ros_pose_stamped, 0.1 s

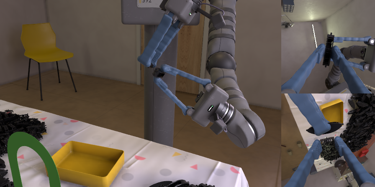R 566 16 282, 14 -52 -84, 94 -19 27, 32. L 576 49 247, 3 -84 54, -14 53 84, 14. Camera 1203 93 436, -92 -14 -35, -15 99 0
right_pose: {position: {x: 0.5659, y: 0.0156, z: 0.2821}, orientation: {x: 0.764, y: 0.581, z: -0.107, w: 0.261}}
right_gripper: {position: 0.0324}
left_pose: {position: {x: 0.5760, y: 0.0493, z: 0.2473}, orientation: {x: 0.479, y: -0.018, z: 0.069, w: 0.875}}
left_gripper: {position: 0.0145}

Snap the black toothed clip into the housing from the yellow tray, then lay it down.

right_pose: {position: {x: 0.5686, y: 0.0222, z: 0.2775}, orientation: {x: 0.764, y: 0.580, z: -0.107, w: 0.261}}
right_gripper: {position: 0.0265}
left_pose: {position: {x: 0.5761, y: 0.0491, z: 0.2472}, orientation: {x: 0.479, y: -0.018, z: 0.069, w: 0.875}}
left_gripper: {position: 0.0000}
